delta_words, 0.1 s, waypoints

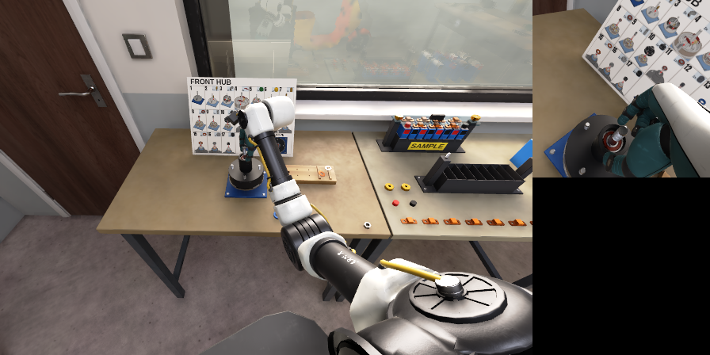R -67 498 578, -22 97 -12, -38 3 93, 24, tips 15 20 124, 15 74 126, 6 43 74, -10 40 66, -22 39 60. Base. Head -27 46. Camera 653, 0 73 68, 100 0 0

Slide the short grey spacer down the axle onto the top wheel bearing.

R up 25 tipaway 0 open 1t500499500i500500500m500500500r500500500l500500500 B500500500 E499500
